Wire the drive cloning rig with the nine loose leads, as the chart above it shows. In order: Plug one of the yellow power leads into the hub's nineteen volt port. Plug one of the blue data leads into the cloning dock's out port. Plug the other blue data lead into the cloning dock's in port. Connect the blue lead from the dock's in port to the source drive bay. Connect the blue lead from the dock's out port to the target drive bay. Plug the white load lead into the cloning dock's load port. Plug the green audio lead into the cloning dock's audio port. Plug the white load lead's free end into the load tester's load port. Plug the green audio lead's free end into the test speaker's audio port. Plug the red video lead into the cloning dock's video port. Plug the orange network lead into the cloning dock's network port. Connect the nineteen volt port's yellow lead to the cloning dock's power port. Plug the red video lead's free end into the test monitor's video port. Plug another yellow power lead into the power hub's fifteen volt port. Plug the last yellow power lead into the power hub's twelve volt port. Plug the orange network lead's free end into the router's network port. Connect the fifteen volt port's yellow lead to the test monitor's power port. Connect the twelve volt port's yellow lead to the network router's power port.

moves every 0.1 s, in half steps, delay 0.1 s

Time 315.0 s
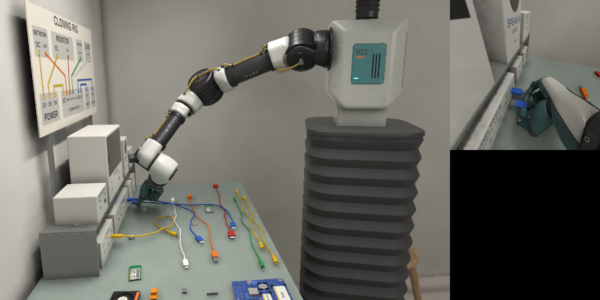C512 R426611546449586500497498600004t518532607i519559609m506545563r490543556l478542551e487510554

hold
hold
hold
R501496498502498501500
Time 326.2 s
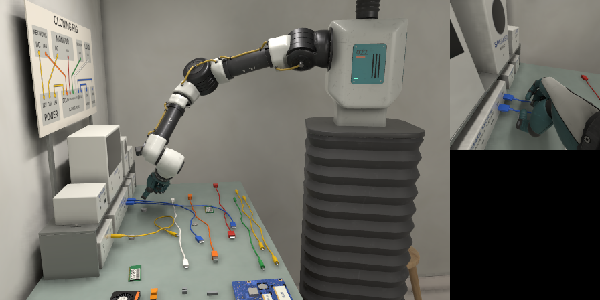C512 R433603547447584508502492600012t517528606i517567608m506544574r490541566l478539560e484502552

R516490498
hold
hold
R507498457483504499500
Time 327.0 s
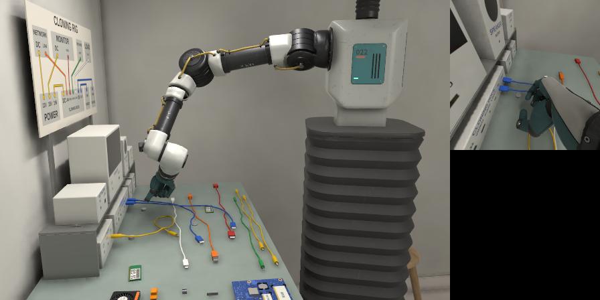C512 R438603530449586492507513599012t517528606i517567608m506544574r490541566l478539560e481495546

R526492385453514497500
R528488388454516496500
R530486389453518493500
R532482390451520492500
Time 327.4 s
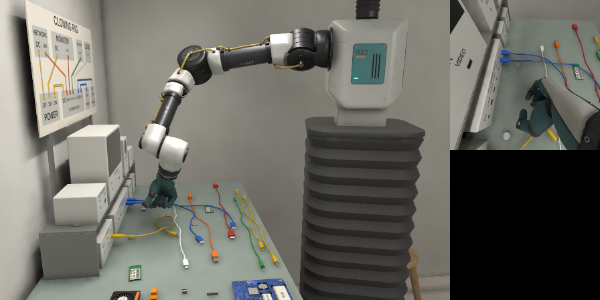C512 R443602507449581472518542589012t517528606i517567608m506544574r490541566l478539560e480493543

R537480389450524489500
R543480390445532485500
R547482392443540480500
R550484399441550475500
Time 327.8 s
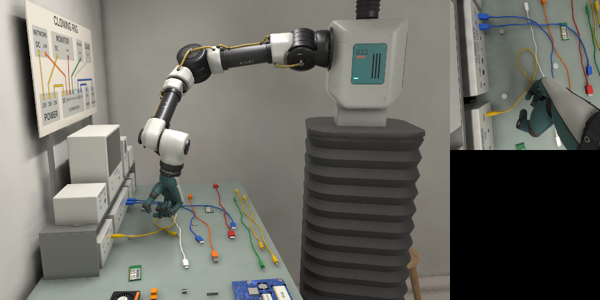C512 R450598486448573455537567565012t517528606i517567608m506544574r490541566l478539560e479491541

R550488408443552471500
R533492443461536479500
R515494476481516489500
hold
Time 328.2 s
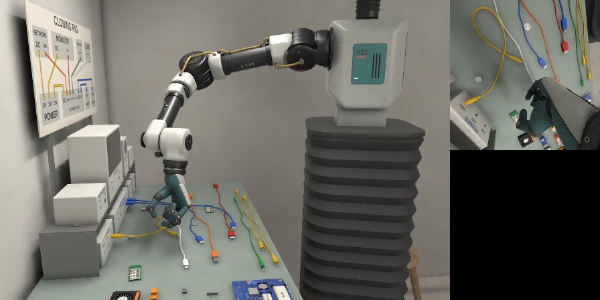C512 R457596470445566449562573528012t517528606i517567608m506544574r490541566l478539560e481497544

R502498501
hold
hold
hold
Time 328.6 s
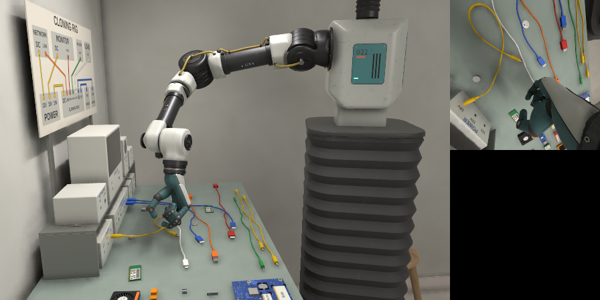C512 R457596470445566448562574527012t517528606i517567608m506544574r490541566l478539560e480496544

hold
hold
R504498502
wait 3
R505496498
R517500496495506496500
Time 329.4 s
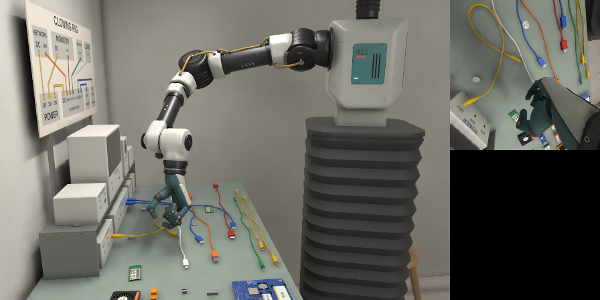C512 R458596471445566448562574527012t517528606i517567608m506544574r490541566l478539560e480496544

R536508492488516486500
R559514488480528476500
R582516481470542463500
R600514475466556453500
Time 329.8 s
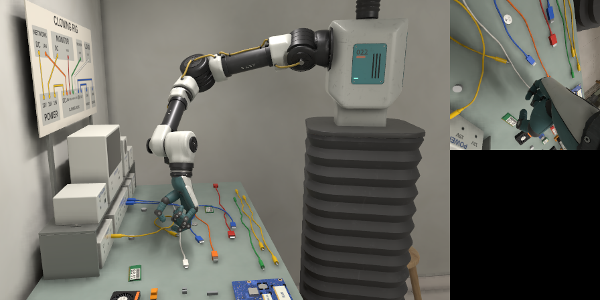C512 R465599469446567449573568512012t517528606i517567608m506544574r490541566l478539560e481499546

R610510471460570441500
R612500468458582432500
R607492470459592424500
R597482472462602416500
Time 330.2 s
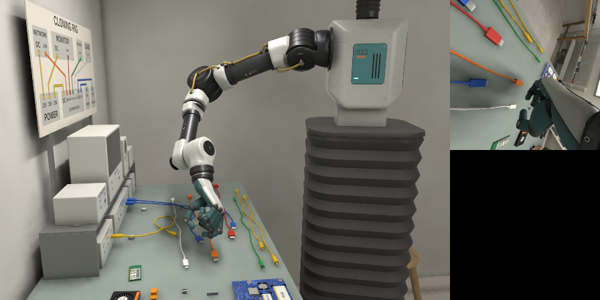C512 R486601464452576456586530458012t517528606i517567608m506544574r490541566l478539560e487508554

R581476478464610411500
R564474488469616406500
R546480500474616404500
R533486510477614405500
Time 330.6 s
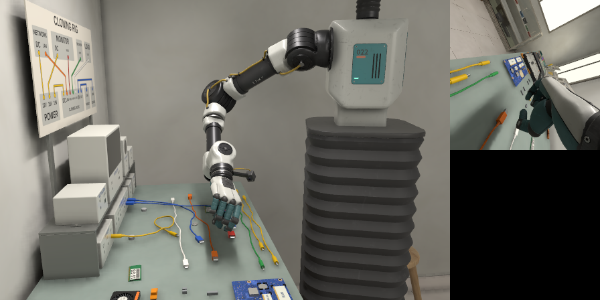C512 R501597462475591466533475409012t517528606i517567608m506544574r490541566l478539560e498520566

R524494521482608410500
R520502530488602416500
R517510538491592424500
R517514538495582435500
